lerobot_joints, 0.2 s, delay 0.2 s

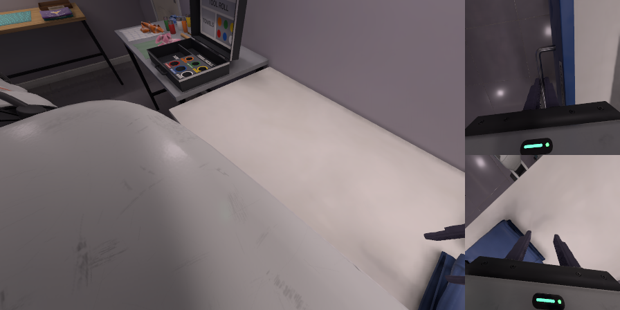R joints 80 53 -73 111 -92 101 -70, 427 -240 992, 0 0 -100, 79 61 0, 60. L joints 62 109 -132 118 48 -28 -66, 87 490 721, 0 1 -100, 99 -12 0, 12. Torso joints 398. Base. Head 45 55. Camera 121 51 1356, 40 41 -82, 71 -71 0
{"right_j1.pos": 80.5, "right_j2.pos": 52.9, "right_j3.pos": -73.0, "right_j4.pos": 111.2, "right_j5.pos": -92.0, "right_j6.pos": 100.8, "right_j7.pos": -70.2, "right_grip.pos": 47, "left_j1.pos": 62.0, "left_j2.pos": 108.9, "left_j3.pos": -132.3, "left_j4.pos": 118.2, "left_j5.pos": 48.3, "left_j6.pos": -27.8, "left_j7.pos": -65.6, "left_grip.pos": 9, "t1.pos": 398.3, "forward.pos": 0.0, "left.pos": 0.0, "turn_left.pos": 0.0, "pan.pos": 45.0, "tilt.pos": 55.0}

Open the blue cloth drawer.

{"right_j1.pos": 80.5, "right_j2.pos": 52.9, "right_j3.pos": -73.0, "right_j4.pos": 111.2, "right_j5.pos": -92.0, "right_j6.pos": 100.8, "right_j7.pos": -70.1, "right_grip.pos": 47, "left_j1.pos": 61.3, "left_j2.pos": 110.0, "left_j3.pos": -133.3, "left_j4.pos": 118.1, "left_j5.pos": 46.7, "left_j6.pos": -26.9, "left_j7.pos": -65.5, "left_grip.pos": 6, "t1.pos": 398.3, "forward.pos": 0.0, "left.pos": 0.0, "turn_left.pos": 0.0, "pan.pos": 45.0, "tilt.pos": 55.0}
